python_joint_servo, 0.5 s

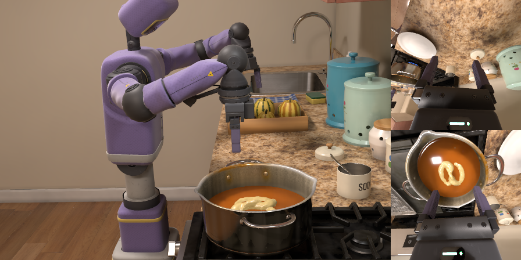R joints 96 73 -70 80 87 -113 5, 334 -389 235, 0 0 -100, -2 100 0, 68. L joints 91 55 -67 109 96 -96 4, 361 156 228, 16 -20 -97, 77 63 0, 68. Torso joints 447. Camera 378 -1395 591, -12 94 -31, 99 11 -7
right.servo_j([1.678, 1.277, -1.216, 1.394, 1.512, -1.977, 0.083])
right.gripper.move(0.068)
left.servo_j([1.591, 0.968, -1.169, 1.905, 1.667, -1.671, 0.066])
left.gripper.move(0.068)
torso.move(0.447)

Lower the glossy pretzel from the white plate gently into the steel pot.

finish()
